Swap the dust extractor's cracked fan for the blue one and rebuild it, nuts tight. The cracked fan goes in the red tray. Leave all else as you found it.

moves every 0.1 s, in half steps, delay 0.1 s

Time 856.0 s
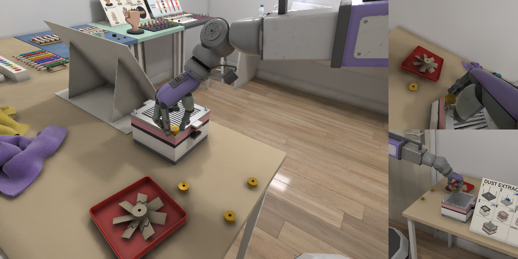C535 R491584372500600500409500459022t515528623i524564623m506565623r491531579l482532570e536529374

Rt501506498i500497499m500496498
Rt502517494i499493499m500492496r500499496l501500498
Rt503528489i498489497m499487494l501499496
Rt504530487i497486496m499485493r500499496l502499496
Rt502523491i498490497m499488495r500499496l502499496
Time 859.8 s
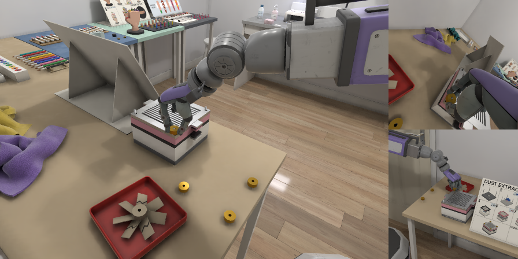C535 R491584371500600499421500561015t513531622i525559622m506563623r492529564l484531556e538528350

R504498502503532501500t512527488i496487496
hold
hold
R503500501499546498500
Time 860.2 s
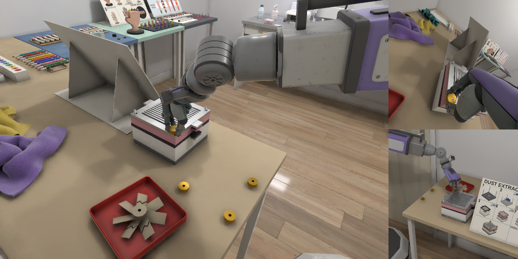C535 R490584372499600501443499582015t513531622i525559622m506563623r492529564l484531556e534529345

R503498501499586498500t513528487
R504498500500568500500
hold
Rt503525489i497487495m499478491
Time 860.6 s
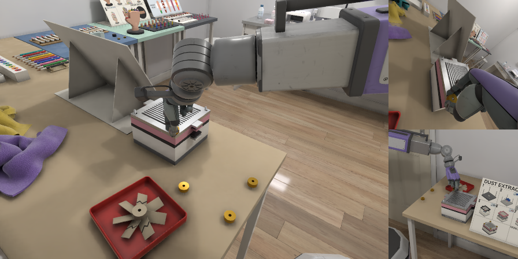C535 R490584371499600500479500598011t521534621i524557622m506565623r492529564l484531556e524529340

R512498500499502498500t493517492m499481493
Rt494512494i498489496
R512496497t493503499i498495498m501489495r500500502l500500502
R512494497t491486504i500507501m502502498r499501507l500501508
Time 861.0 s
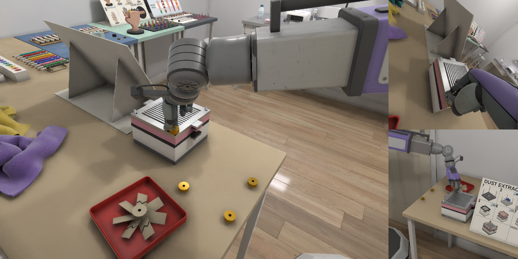C535 R489584372499600500481499598000t528548616i524556621m504562623r492529564l484531556e523529340

Rt490474506i501515501m501510499r499500509l499501510
Rt489470507i501515501m501511500r499502510l499502512
R509500499t487467507i500512500m500510500
Rt488481502i499505500m500504500l500501505
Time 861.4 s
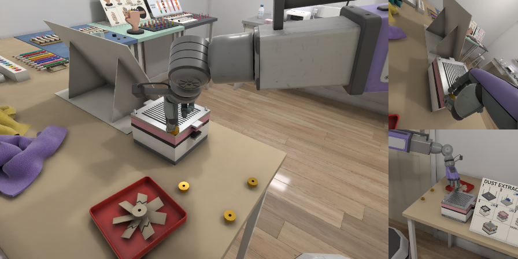C535 R491583371500600500482500598023t523532620i525569623m506570623r491529574l482531565e524528340

Rt496497500i499501500r500501501
Rt499505499m500499500
Rt502506500
Rt501504500
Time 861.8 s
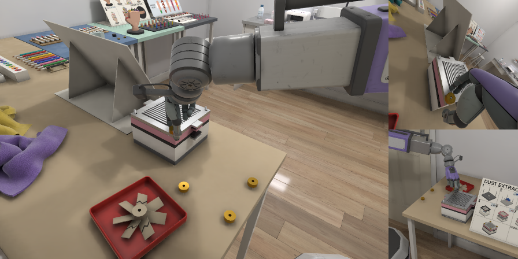C535 R491583372500600500482500598042t514518622i524574623m506574623r491531578l482532570e524528340

R501498502
R502498503
hold
hold
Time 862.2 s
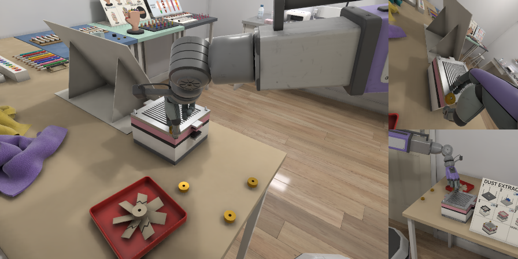C535 R491583372500600500482500598038t515521622i524574623m506574623r491531579l482532570e524528340

hold
R501500502500496500500t500503500i500498500m500497500
R501500502500486500500i500499500m500499500
R503500501500454500500t501512497i500495500m500495499r500499497l500500499
R503500501500422500500t500501500i500499500m500499500r500500499l500500501
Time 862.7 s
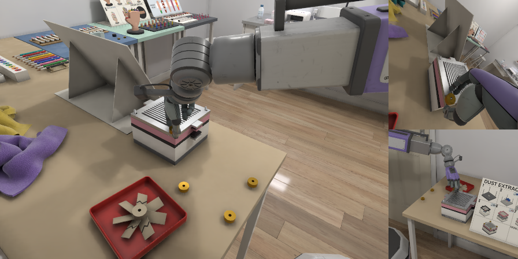C535 R490584372500600500473500596034t515524622i524572623m506572623r491531579l482532570e527528342

R503500501498406501500t500504499i500498500m500498500l500500501
R503500501499406503500t500496501m500501501
R504498502499440503500
R502496503499478503500t500497501
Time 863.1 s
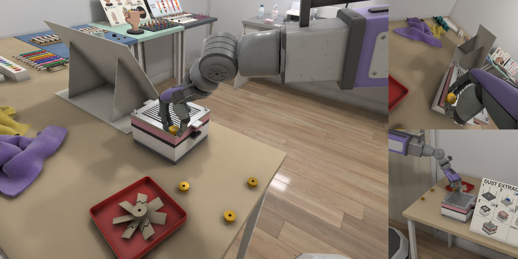C535 R491584372501600500425501566028t515527621i524570623m506570622r491532578l482532570e537528349

R501498502
Ri500501500
hold
hold
hold
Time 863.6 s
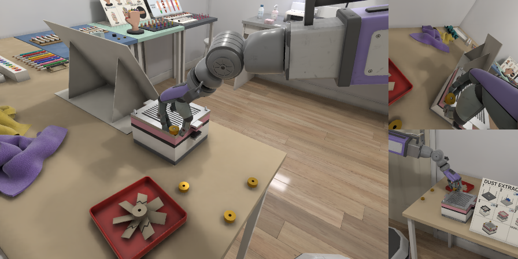C535 R491584372500600500419500558032t515524622i524571623m506571623r491532578l482532570e539528351

R502500499
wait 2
R503500501
hold
Rt500504500i500498500m500496500
Rt500505500i500497500m500495500
Rt500505500i500497500m500495500
Rt500505500i500496500m500495500
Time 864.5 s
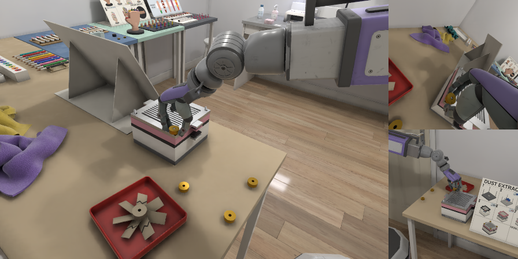C535 R491584372500600500419500558027t515527622i524569623m506569623r491532578l482532570e539528351

Rt500499500i500496500m500495500
Rt500499500i500496500m500495500
Ri500496500m500499500
Ri500496500
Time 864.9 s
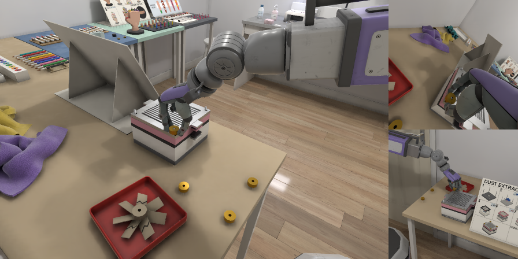C535 R491584372500600500419500558022t515528622i524565623m506564623r491532578l482532570e539528351

Ri500496499
Rt500507498i500498500m500496499
Rt501518494i499493498m500491496r500499496l501500498
Rt503527489i498487496m499485494l502499496
